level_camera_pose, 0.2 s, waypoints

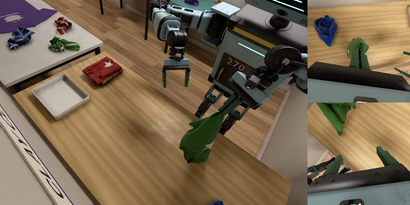R 160 556 564, 9 83 -55, -99 1 -14, 98. L 277 421 321, -42 89 -20, -45 -1 90, 4. Base. Camera 844, 8 78 62, 100 -10 0
R540639391509583445401501486098 L569605330458589480455499590004 B500500500

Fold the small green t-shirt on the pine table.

R537635391509582444401500485104 L562603331455587481459499591000
